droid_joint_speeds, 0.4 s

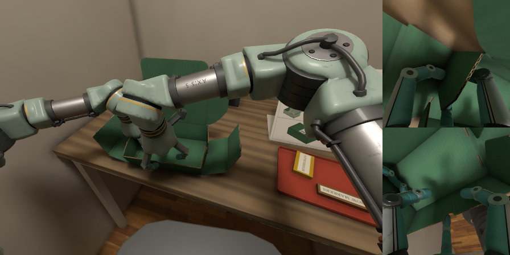R joints 113 -9 -101 96 -114 94 49, 431 139 873, 31 -1 -95, -85 -45 -27, 63, tips 0 -38 141, 33 19 141, -36 22 141. L joints 91 52 -89 107 -130 93 -5, 547 259 811, 30 -7 -95, 79 -54 29, 0, tips 0 8 131, 10 -5 133, -5 -1 131. Torso joints 202. Base. Head 8 38. Camera 110 15 1250, 77 11 -63, 14 -99 0

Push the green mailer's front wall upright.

[0.00, 0.01, -0.02, -0.10, 0.03, -0.01, -0.12, 0.54, 0.000, 0.000, 0.000, 0.000, 0.000, 0.000, 0.004, -0.004, -0.001, -0.11, 0.13, 0.05, 0.27, -0.28, -0.20, 0.27, 1.00, 0.000, 0.000, 0.000, 0.000, 0.000, 0.000, 0.000, 0.000, 0.000, 0.000, 0.000, 0.000, 0.000, 0.00, 0.00]
